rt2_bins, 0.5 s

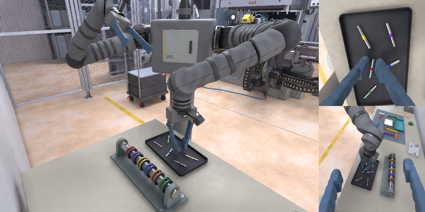R 417 -83 374, 39 74 -55, 92 -25 31, 124. L 512 108 32, 0 0 -100, 62 -78 0, 13. Camera 1095 233 480, -85 -30 -43, -32 95 -1

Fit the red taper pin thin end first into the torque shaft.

0 128 128 128 128 128 128 0 128 127 112 128 128 131 228
